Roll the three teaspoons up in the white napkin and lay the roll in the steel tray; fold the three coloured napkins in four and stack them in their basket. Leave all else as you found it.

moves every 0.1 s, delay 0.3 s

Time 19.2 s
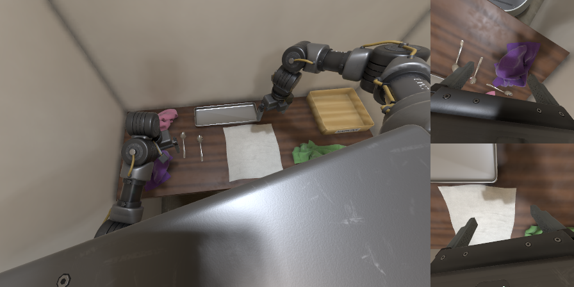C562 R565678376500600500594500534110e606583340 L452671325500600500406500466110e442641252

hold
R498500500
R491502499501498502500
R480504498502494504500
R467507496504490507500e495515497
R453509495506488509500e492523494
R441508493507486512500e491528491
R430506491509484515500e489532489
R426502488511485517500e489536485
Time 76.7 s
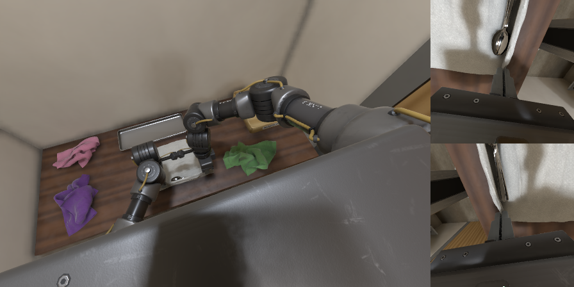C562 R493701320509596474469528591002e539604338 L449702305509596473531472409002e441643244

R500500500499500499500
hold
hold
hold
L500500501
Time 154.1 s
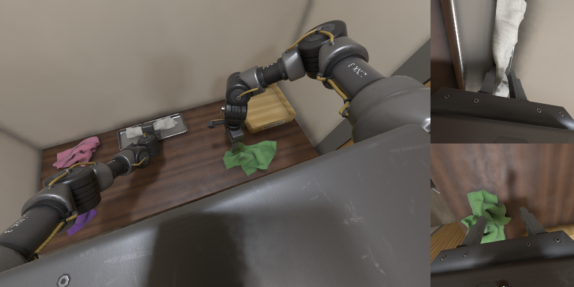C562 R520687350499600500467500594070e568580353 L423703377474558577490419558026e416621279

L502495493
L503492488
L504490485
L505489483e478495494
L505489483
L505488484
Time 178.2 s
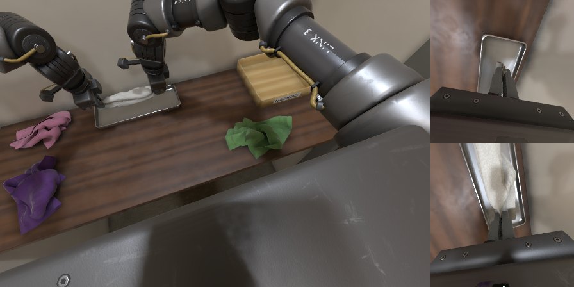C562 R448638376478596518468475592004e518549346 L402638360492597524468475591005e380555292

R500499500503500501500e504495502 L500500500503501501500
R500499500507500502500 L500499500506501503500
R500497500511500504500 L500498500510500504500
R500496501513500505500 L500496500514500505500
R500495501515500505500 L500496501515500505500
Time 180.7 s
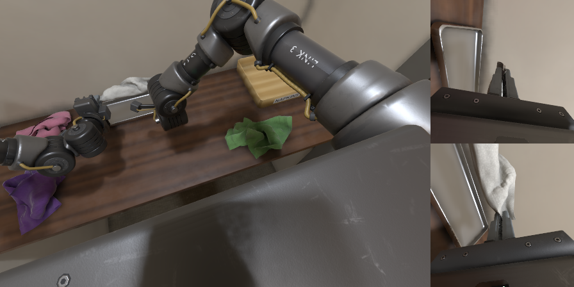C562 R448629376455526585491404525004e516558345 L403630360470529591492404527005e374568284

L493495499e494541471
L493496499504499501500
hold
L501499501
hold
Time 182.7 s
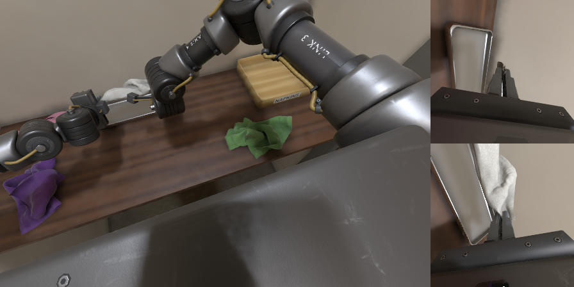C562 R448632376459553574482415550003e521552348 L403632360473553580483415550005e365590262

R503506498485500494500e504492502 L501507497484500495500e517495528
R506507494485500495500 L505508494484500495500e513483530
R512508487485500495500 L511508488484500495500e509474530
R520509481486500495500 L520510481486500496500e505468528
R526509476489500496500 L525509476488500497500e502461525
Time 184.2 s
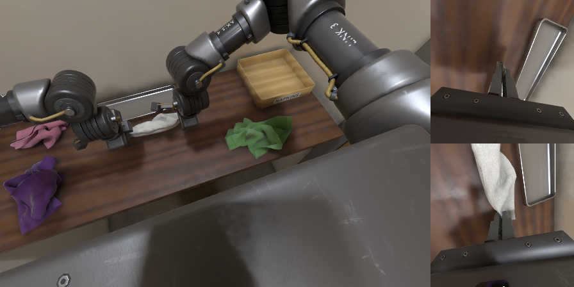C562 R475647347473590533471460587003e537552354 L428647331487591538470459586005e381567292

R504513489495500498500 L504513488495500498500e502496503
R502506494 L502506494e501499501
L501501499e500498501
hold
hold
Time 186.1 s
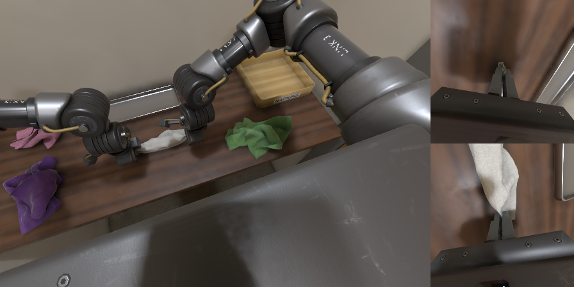C562 R478656338476594523469470590012e537559354 L432656322490596528469471590011e384564295

hold
hold
R502496499499499500500 L499495500
R504490499 L498488499
R505481500498500499500 L497480499e497476502
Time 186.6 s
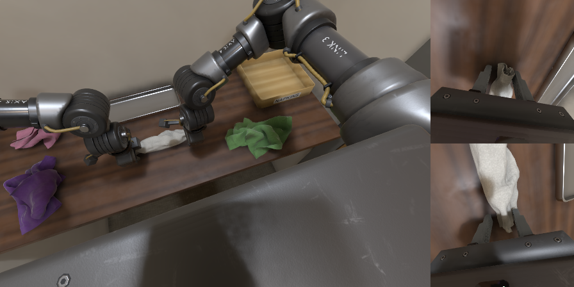C562 R478657338476594524469470590043e537559353 L432657322490596528469471590044e384564295

R506476500497500498500 L496476498498501499500e498465501
R505473502495500498500 L495473499496501498500
R504475504494500498500 L495474501494500498500
R502479504494500498500 L496479502494500498500
R501485504496500499500 L497485502495500498500
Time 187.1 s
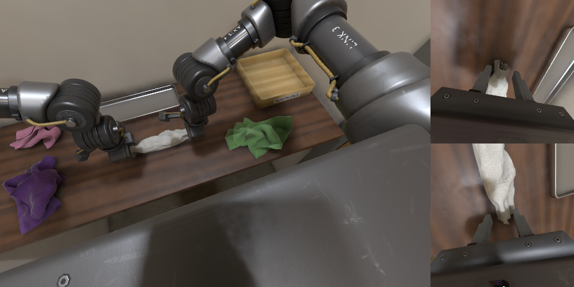C562 R480647339478596519468475591043e540551355 L430647322492596525469473591044e383552295

R501492502498500499500 L498493501
hold
hold
R499500500
hold
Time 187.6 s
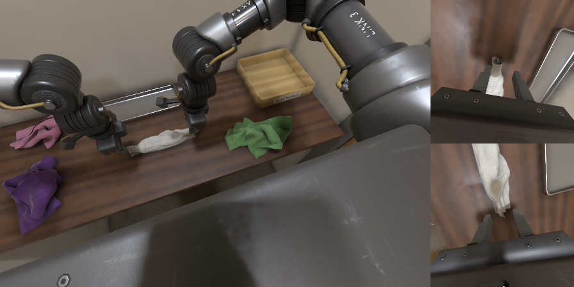C562 R481641340480597513468481593043e544546355 L429640322494598519469480593044e381546293

R500500498501500501493 L501500500499500500503
R501501495504500502500 L501500501498500500500
R501503493508500503500 L502502502496500499500
R501505491512500504500 L503505502494500498500
R500507492513500504500 L503509502492499497500
R498509494514500505500e471507493 L503511502492499497500
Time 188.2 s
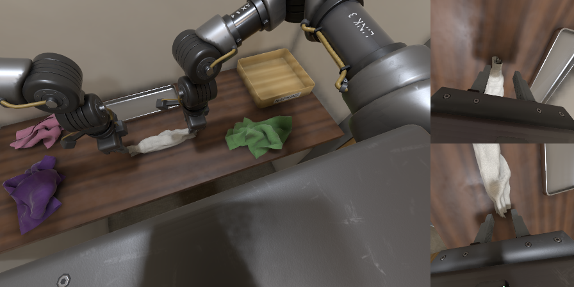C562 R481641338477596518468475591036e542546355 L429641323495599516469483593047e381547293

R498511498514500505500 L503514501492500498500
R497513500514500505500 L503517500493500498500
R496516503511500504500 L503521500495500499500
R495519507508500502500 L502525500
R495519509505501501500 L502525500499500500500e507516504
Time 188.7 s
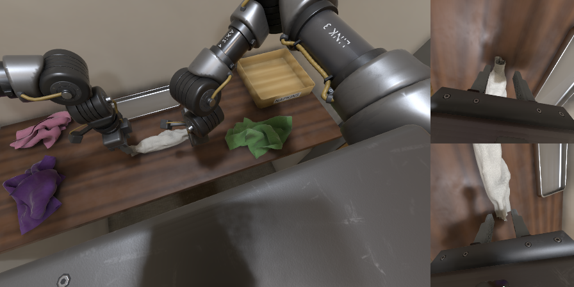C562 R480646336470586540471451583036e529551351 L431647324499600502468497595047e384551295

R496515509503501501500 L502521500e504512502
R498509507 L501513500
L500506500
hold
hold
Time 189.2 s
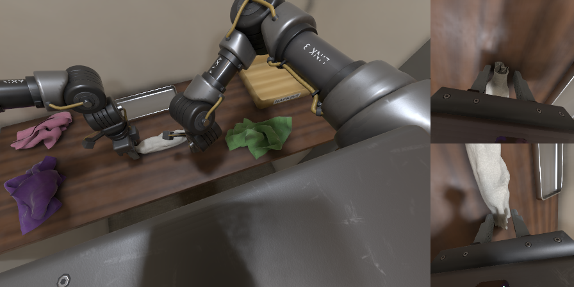C563 R478654340468582548474444578036e527560350 L432658323499600500467500595047e387559297

hold
R500500500500499500493 L500500500500500500493
hold
R500500500500500500493
R500500499500500500493 L500500499500500500493
R500500499500500500493
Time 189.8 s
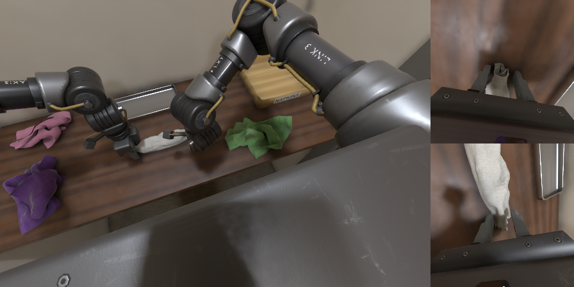C562 R478654340468582548473444578029e528560350 L431658324499600500467500595046e387559297

R500500500500500500493 L500500500500500500493
R500500500500500500493
L501500500500500500493
hold
L500500500500500500493
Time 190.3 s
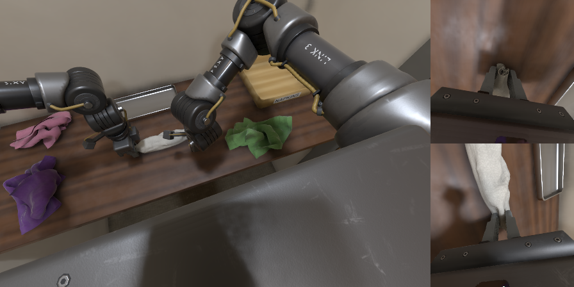C562 R478654340468582548473444578011e527560350 L431658324499600500467500595026e387559297

hold
L500499500500500500496
hold
L500500500500500500497
hold
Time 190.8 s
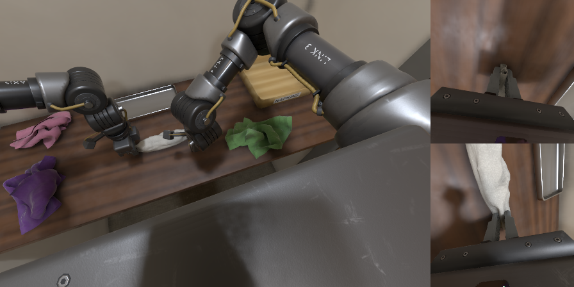C562 R478654340468582548473444578012e527560350 L432658324499600500467500595007e387559297

hold
hold
hold
L500500500500500500504
hold
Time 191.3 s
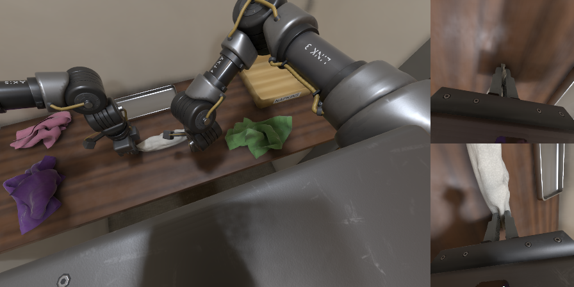C562 R478654340468582548473444578012e527560350 L432658324499600500467500595005e387559297

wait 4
R501503496
R502506492
R502505492
hold
hold
hold
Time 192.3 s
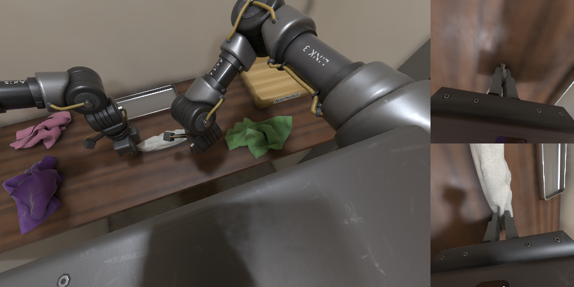C562 R478656338468582548473444578012e526562349 L432658324499600500467500595005e387559297

R500500500500501500496
hold
R500500500500500500497
hold
R500500500500500500497
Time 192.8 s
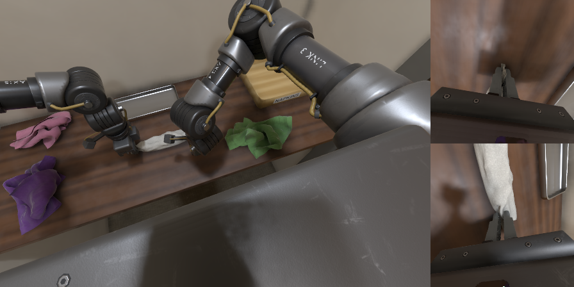C562 R478656338468582548474444578005e525562349 L432658324499600500467500595005e387559297

hold
R500500500
R500500500500500500504
hold
hold
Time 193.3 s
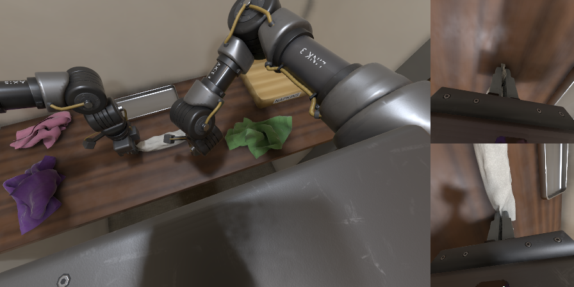C562 R478656338468582548473444578003e525562349 L432658324499600500467500595005e387559297

hold
hold
R501498499496500499500 L500498498
R502496498492500497500 L501496496499500499500
R503493496487500495500 L502493494498500499500
R502491494484500494500 L503490493497500499500
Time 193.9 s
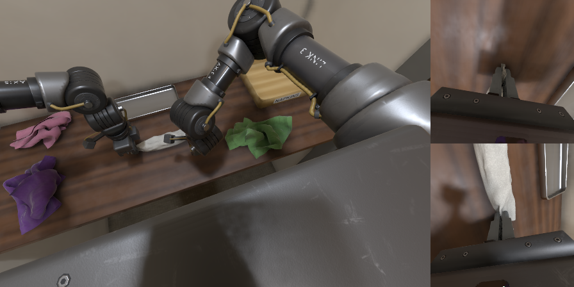C562 R479656337468582547473445579003e526562349 L432658324500600500467500595005e387559297

R502490493482500494500e521482508 L503489492497500499500
R503491493481500494500e520483508 L503491491497500499500
R503491493481500494500 L503492491497500499500
R503493493481500494500 L503493491497500499500
R503495493482500494500 L503495492497500499500
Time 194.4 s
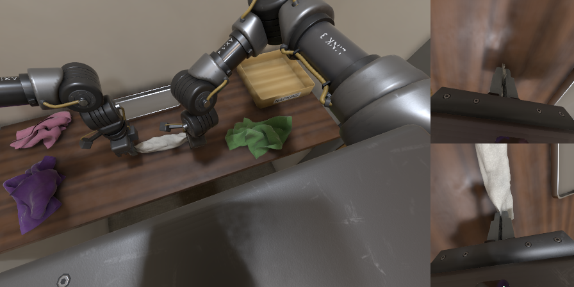C562 R480652335477595522469471591003e536554353 L433654320501600496467505594005e385556296

R503497492482500494500 L503497492497500498500
R503499491481499493500 L503498490497500498500
R503499491481500493500 L503498489497500499500
R503499490482500494500 L504499488497500500500
R504499490482500494500 L505499488497500499500
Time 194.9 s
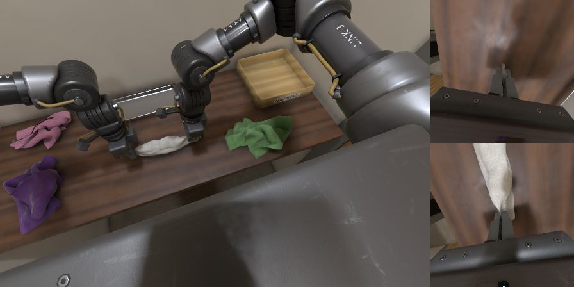C562 R481650331488599490468506594003e541553355 L434651315504599490468510594005e384556295

R504499490482500494500 L505499488497500499500
R504499490481500493500 L504499488
R503499490481500493500 L503499489498500499500
R503499491481500493500 L503499490497500499500
R503498492482500494500 L503500492497500499500
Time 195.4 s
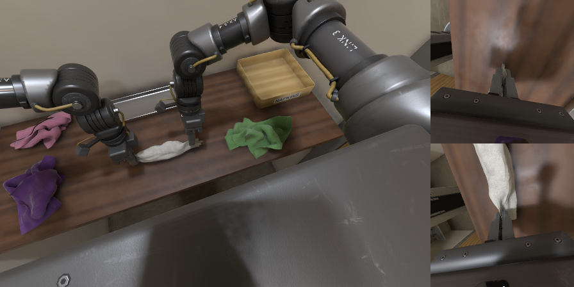C562 R483649325499590456471542586003e539557354 L437651309505599486468515593005e384556295

R502499494482500494500 L502501494497500499500
R501506498485500494500 L500506498496500498500
R498513503489500496500 L498512504495500498500
R495516511493500498500 L496515512494500498500
R494515518 L494512518495500498500
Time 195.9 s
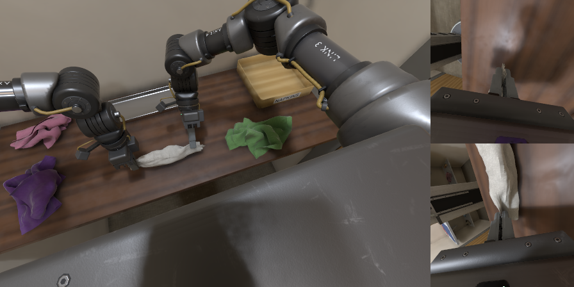C562 R484650323507574433476567570003e530563351 L437652306507598481468521593005e384558295

R494510520499500499500 L495507518496500498500e509500506
R495505516 L496502513498500499500
R497501508 L497500507499500500500
R499500503
hold
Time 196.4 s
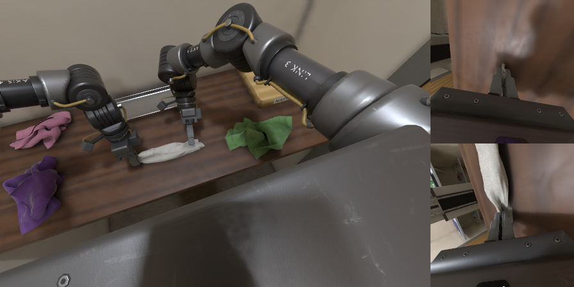C563 R481655330509568428478572565003e515568343 L435657313510596473469529590005e388560297

hold
hold
R501500499500500500511
hold
R500500500
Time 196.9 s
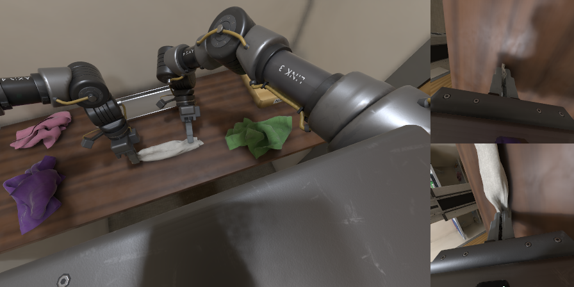C562 R481655331509569428478572566003e514568343 L435657314510596472469529590005e388560298

hold
hold
hold
hold
hold
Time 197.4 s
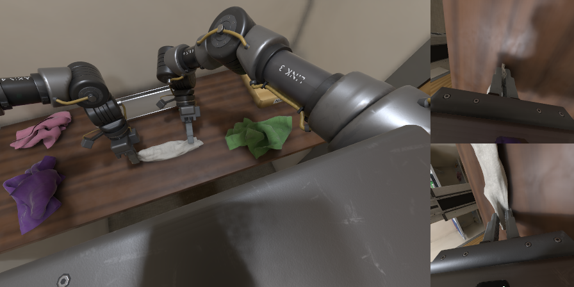C562 R481655331509569428478572566014e514568343 L435657314510596472469529590005e388560298

R500494506502500501500
R499489511503500502500
R498485515504500502500
R499487513503499501500
R499491509
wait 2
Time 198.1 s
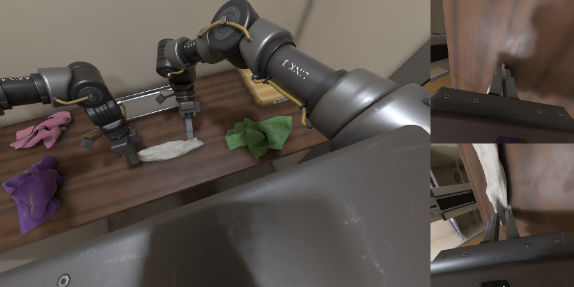C562 R480651335507572431476569569014e515563344 L435657314510596472469529590005e388560298

hold
hold
hold
R501499499503501501540
R502496498508501502540
R503492498513500504540
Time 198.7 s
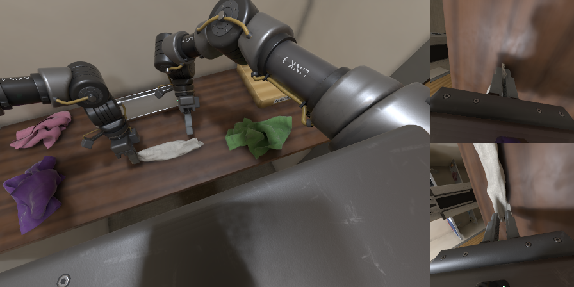C562 R480650337508572431476568569014e515562344 L435657314510596472469529590005e388560298

R503490498516500506534
R502491497517500507500e542485517 L501499500
R502493496518500506500
R501496495518500506500
R501498495518500506500
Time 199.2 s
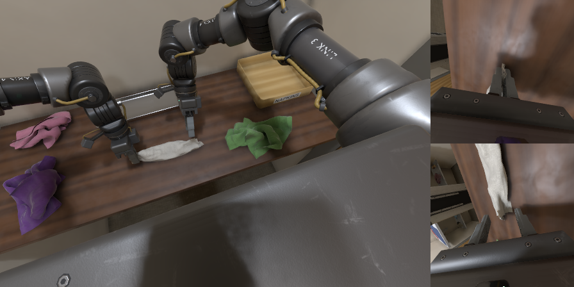C562 R481647336502586449472549582056e533557352 L435657314510596472469529590005e388560298

R502499494518500506500
R502499494517500506500 L500500500
R501499494517500506500
R501499493517500506500
R500500494514500505500
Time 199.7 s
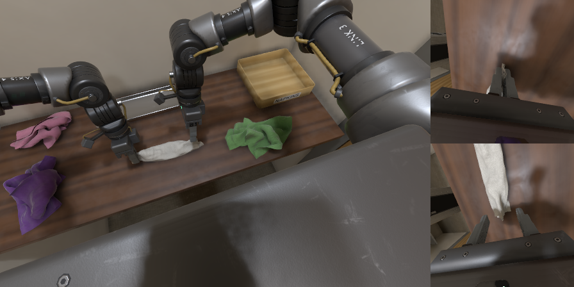C562 R482645333492597478468518593056e543553355 L435657314510596472469529590005e388560298

R501500495510500504500
R500500497505500502500
R500500499
hold
hold
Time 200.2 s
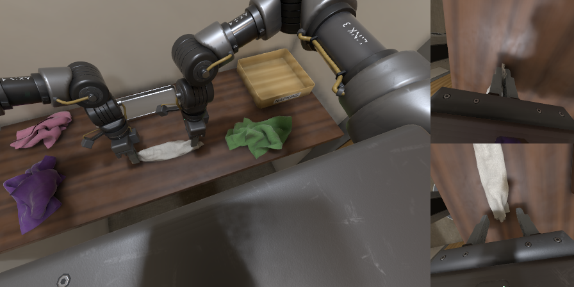C562 R482645330484599500468495595056e543552355 L435657314510596472469529590005e388560298

hold
R500504500501500500500
R500509499e496503499
R500514498502500500500
R500518499
R499520499502500501500
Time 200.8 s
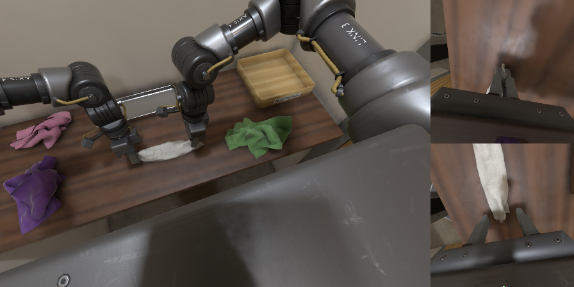C562 R482647330484599501468494595056e542553355 L435657314510596472469529590005e388560298

R499520498502499501500
R500516498502499501500
R500512499502500500500
R500506500
hold
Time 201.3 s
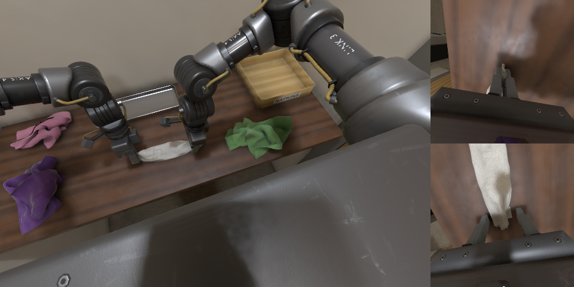C562 R482656329483598504467491594056e541560354 L435657314510596472469529590005e388560298

hold
hold
R500499500500500500493
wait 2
R500500499500500500493
hold
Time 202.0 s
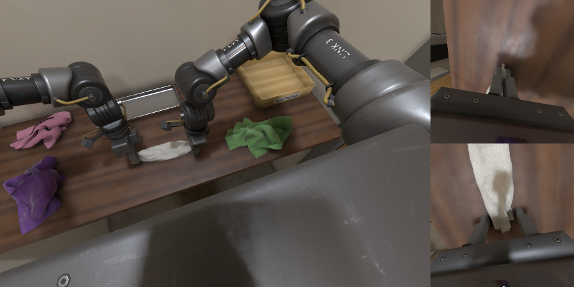C562 R482658330483598505468490594050e540561354 L435657314510596472469529590005e388560298

R500500500500500500493
hold
R500500500500500500493
hold
R500500500500500500493
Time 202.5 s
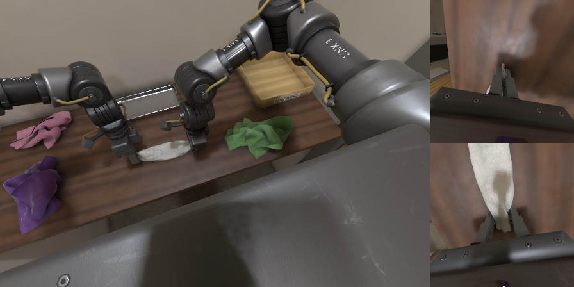C562 R482658329483598505468490594035e540561354 L435657314510596472469529590005e388560298

hold
R500500500500500500493
hold
R500500500500500500495
hold
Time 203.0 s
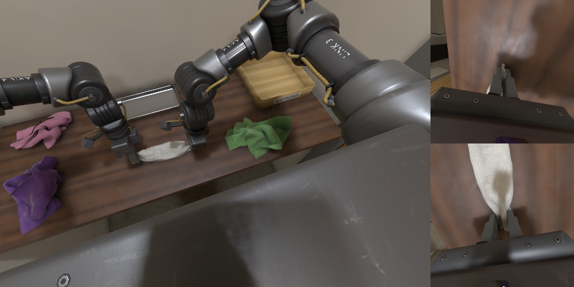C562 R482658330483598505468490594014e540561354 L435657314510596472469529590005e388560298

R500500500500500500497
hold
R500500500500500500497
hold
hold
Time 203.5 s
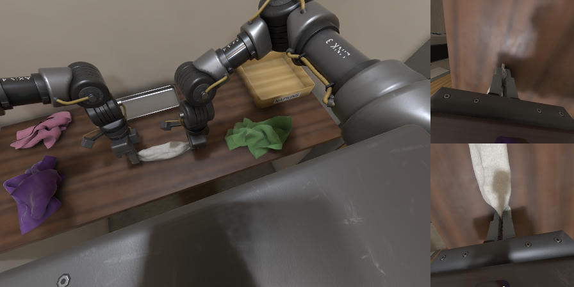C562 R482658330483598505468490594005e540561354 L435657314510596472469529590005e388560298

R500501499500500500504
hold
R500500500
hold
hold
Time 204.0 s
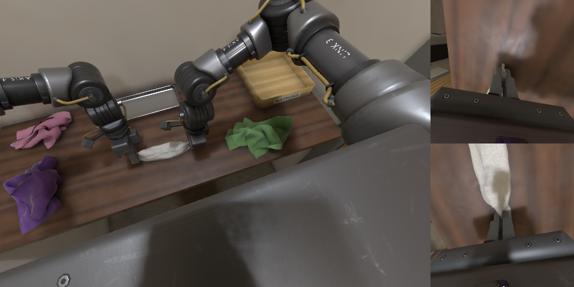C562 R482658329483598505468490594004e540561354 L435657314510596472469529590005e388560298

hold
R500494500 L499493501502500501500
R499487501 L499487502505500502500
R497479504500500501500 L497479503509501503500
R494475507 L495477505512501504500
R489478514501500501500e497480499 L490480511513500505500
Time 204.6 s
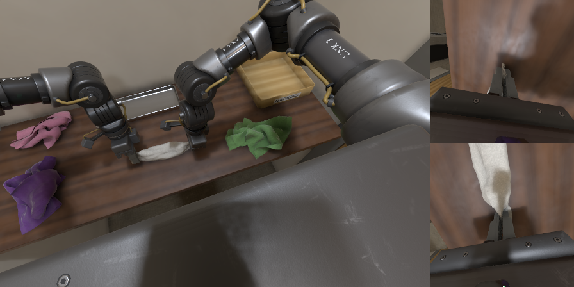C563 R482656329483598505468490594004e540559354 L435655314509596474468527591005e387558297

R483484520503500501500 L485486517512500505500
R480490524503500501500 L480491523511500504500
R478492526503500502500 L478494526510500503500
R479495526503500502500 L478496527510500503500
R479496526504500501500 L478496528510500503500
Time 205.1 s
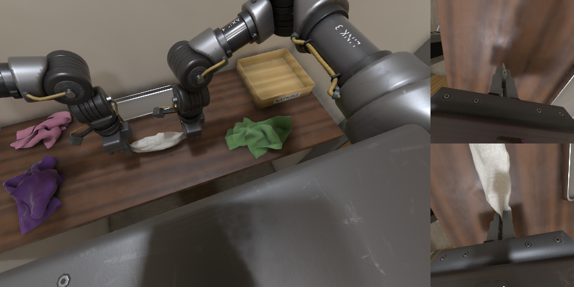C562 R476646336482598507468487594004e538551354 L430646320501600494468506595005e382550294

R480497526504500501500 L479497528509500503500
R479498527503500501500 L480498528508500503500e498495498
R480500528e488498496 L480500527506500503500
R481500528 L481500528504500502500
R481501528 L482501528
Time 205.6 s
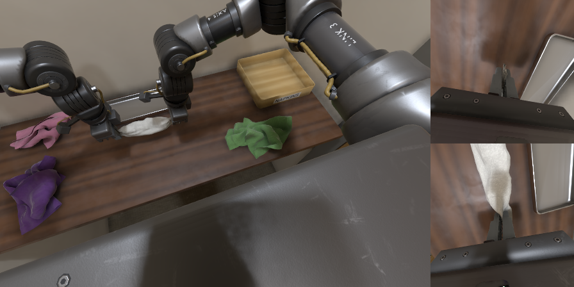C562 R466644350480597512468481593004e533551353 L419644334497599511468489594005e379548292

R482503527 L483503527502500500500
R482504527 L483504527503500501500
R484506527 L483506527
R487511525500500500500 L486512526501500500500
R489516522498500500500 L489517523499500499500
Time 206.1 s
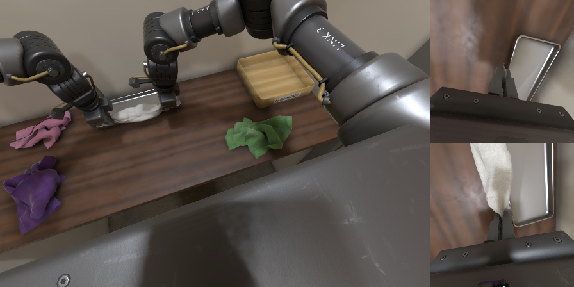C562 R456645364480597513468481593004e524552349 L409645348495599516468483593005e381549293

R491521520496500499500 L492521521497500499500
R493523519496501498500 L493522519496500499500
R494517517497501499500 L495517516497500499500
R495509514498500500500 L495510514498500500500
R497502509 L497503508
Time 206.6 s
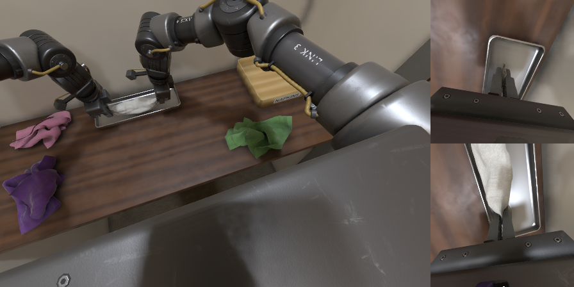C562 R450653376481598508467486593004e512562342 L403652360495599514468485594005e391557299

L499500503500500500500
hold
hold
R500500500500500499526 L500500500500500500525
hold
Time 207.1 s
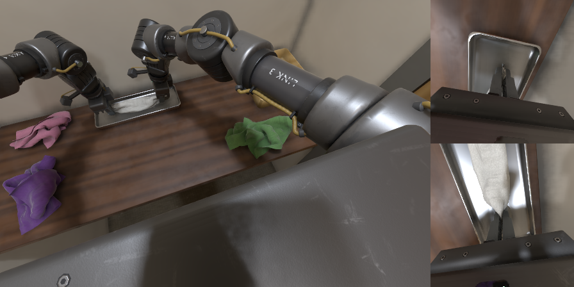C562 R448656381481598506467488594004e505566337 L401656365496599511468488594005e396560303

R500500500500500500500
hold
hold
hold
hold
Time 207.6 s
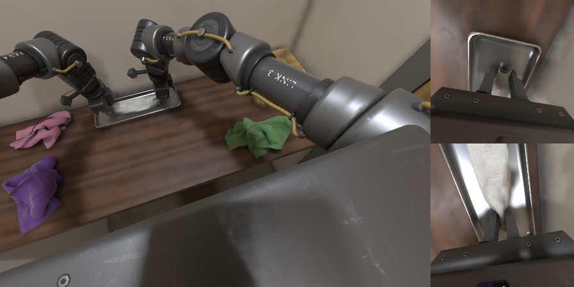C562 R448656381482598506467488594029e504567336 L401656365496599511468488594030e396560303

hold
R502495500501501500500 L498494499501500501500
R504488500502501500500 L496487497502500501500
R507479500504500501500 L494478495504499501500
R509474498506500502500 L495473492506500502500e474476483
R510471495509500503500 L495471489509500503500
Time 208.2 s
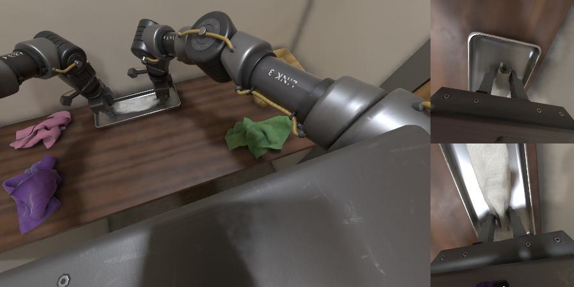C563 R448655381482598507468487594030e507564338 L401655365495599512468487594030e394558301

R511471491509500503500e536472519 L497473486509500503500
R509478490508500503500e527479514 L499479487508500502500
R506485492505500502500e517485508 L500484491506500502500
R504494495 L500493495
R502497499
